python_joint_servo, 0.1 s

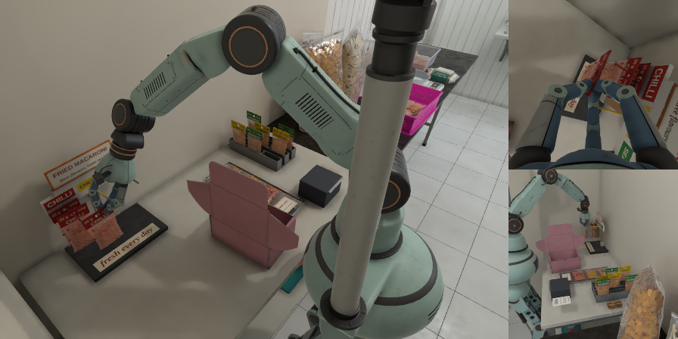R joints -25 37 90 38 37 -3, 525 360 229, 10 48 -87, 100 -3 10, 0, tips 0 -10 146, 6 4 146, -6 4 146. Torso joints 319. Base. Camera -147 589 837, 49 -61 -62, -77 -64 1
arm.servo_j([-0.444, 0.650, 1.569, 0.662, 0.644, -0.054])
arm.gripper.move(0.000)
arm.move_thumb(0.000, -0.010, 0.146)
arm.move_index(0.006, 0.004, 0.146)
arm.move_middle(-0.006, 0.004, 0.146)
torso.move(0.319)
base.move(0.000, 0.000, 0.000)

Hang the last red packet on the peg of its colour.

arm.servo_j([-0.469, 0.713, 1.474, 0.642, 0.662, -0.032])
arm.move_thumb(0.000, -0.001, 0.142)
arm.move_index(-0.004, -0.002, 0.140)
arm.move_middle(0.006, -0.003, 0.139)
